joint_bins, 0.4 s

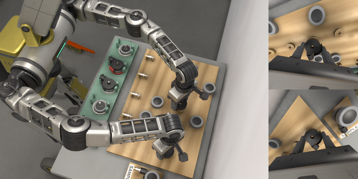R joints 106 21 -117 57 -66 81 -120, 582 -184 66, 0 0 -100, -50 -87 0, 56. L joints 95 -2 -92 39 95 -92 10, 579 24 70, 0 1 -100, -50 -87 -1, 56. Torso joints 350. Base. Camera 610 -626 1174, -17 50 -85, 95 32 0

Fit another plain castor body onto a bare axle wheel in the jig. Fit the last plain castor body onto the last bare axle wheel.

159 146 124 187 135 128 161 97 146 182 126 225 143 123 172 98 127 128 128 128
